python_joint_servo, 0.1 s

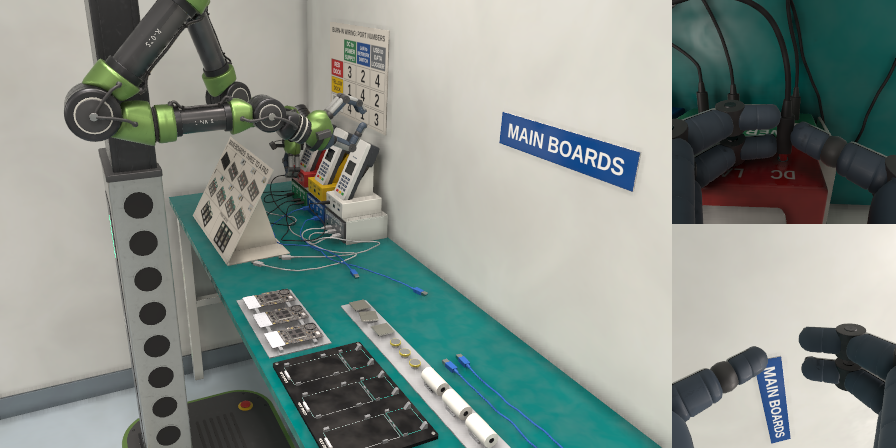R joints 1 -51 142 -2 -30 2, 388 -230 1263, 98 -4 20, -20 1 98, 21, tips 0 -20 129, 12 18 131, -12 19 131. L joints 29 15 61 -41 -66 -110, 454 513 894, -14 0 -99, 4 100 -1, 6, tips 0 13 129, 12 -11 130, -12 -11 131. Torso joints 843. Base. Camera -221 -1461 1557, 37 85 -38, 92 -40 0
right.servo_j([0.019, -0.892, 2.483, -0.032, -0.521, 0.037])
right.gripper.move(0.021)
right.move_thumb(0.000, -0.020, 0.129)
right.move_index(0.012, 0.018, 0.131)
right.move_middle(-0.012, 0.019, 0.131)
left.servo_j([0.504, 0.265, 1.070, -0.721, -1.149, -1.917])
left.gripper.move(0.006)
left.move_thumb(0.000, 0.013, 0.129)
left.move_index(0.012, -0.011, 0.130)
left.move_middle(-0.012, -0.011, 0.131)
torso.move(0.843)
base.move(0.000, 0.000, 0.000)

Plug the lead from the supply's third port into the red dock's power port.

right.servo_j([0.020, -0.891, 2.482, -0.031, -0.522, 0.035])
left.servo_j([0.514, 0.237, 1.117, -0.687, -1.086, -1.953])
left.gripper.move(0.000)
left.move_thumb(0.000, 0.002, 0.122)
left.move_index(0.012, -0.002, 0.126)
left.move_middle(-0.012, -0.001, 0.125)
